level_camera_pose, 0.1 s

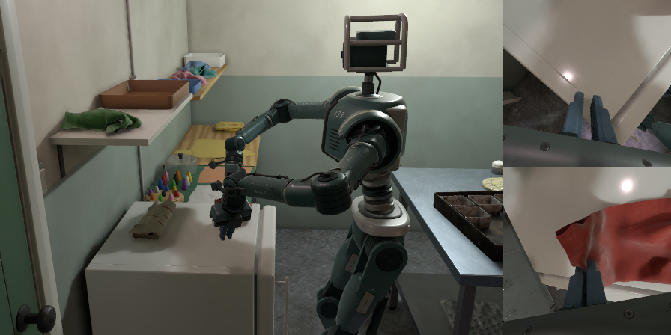R -74 677 1657, -6 84 -55, 9 55 83, 2. L -77 660 1333, -18 91 36, 90 0 44, 11. Base. Camera 773, 0 32 95, 100 0 0
R481669664494584445509555583002 L481665583482591536590500544011 B500500500

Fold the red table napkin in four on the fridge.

R482668669493578438508562578000
